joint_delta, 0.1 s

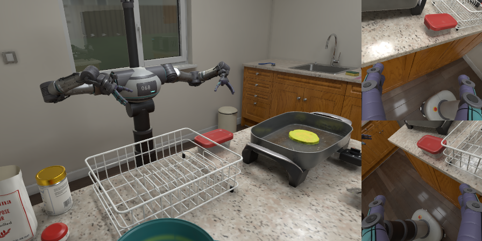R joints 153 91 52 135 -58 -56 92, 267 -167 246, 39 72 -58, 74 -62 -27, 83, tips 0 -50 96, 8 49 97, -8 49 97. L joints 138 117 66 105 115 76 -124, 276 383 174, 63 -51 -59, -52 -84 17, 83, tips 0 50 96, 8 -49 97, -8 -49 97. Torso joints 391. Camera 1235 -535 525, -78 51 -37, 56 83 -4

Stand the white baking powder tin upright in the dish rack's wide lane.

R462471461434660673337500
